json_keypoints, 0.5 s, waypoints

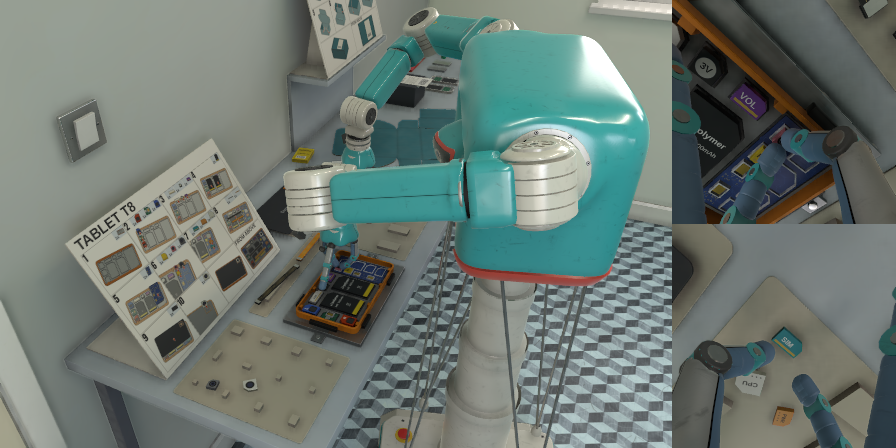R 341 -333 42, 0 0 -100, -95 30 0, 22, tips 0 -18 123, 92 0 112, 0 18 123, -96 0 108. L 347 -41 28, 0 -1 -100, 96 -28 0, 1, tips 0 7 121, 84 0 118, 0 -7 121, -82 0 119. Base. Camera 195 958 837, 13 -81 -57, -99 -15 -1
{"right": {"points": [340.1, -333.3, 161.6, 360.7, -339.7, 41.7, 320.5, -326.8, 41.5], "thumb": [0.0, -17.9, 123.1], "index": [92.0, 0.0, 112.2], "middle": [0.0, 17.7, 123.0], "ring": [-96.2, 0.0, 108.3]}, "left": {"points": [346.7, -40.3, 148.2, 356.8, -44.1, 28.2, 336.6, -38.1, 28.2], "thumb": [0.0, 7.0, 121.1], "index": [84.5, 0.0, 117.8], "middle": [0.0, -7.4, 121.3], "ring": [-82.1, 0.0, 118.6]}, "base": [0.0, 0.0, 0.000]}

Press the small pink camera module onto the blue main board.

{"right": {"points": [341.8, -334.0, 160.7, 362.1, -340.2, 40.8, 322.1, -327.4, 40.7], "thumb": [0.0, -17.4, 123.3], "index": [95.9, 0.0, 108.3], "middle": [0.0, 17.1, 123.2], "ring": [-95.8, 0.0, 108.9]}, "left": {"points": [345.9, -40.7, 151.1, 354.8, -44.2, 31.1, 335.1, -38.4, 31.2], "thumb": [0.0, 1.0, 118.1], "index": [84.7, 0.0, 117.0], "middle": [0.0, 4.6, 115.3], "ring": [-75.4, 0.0, 121.4]}}
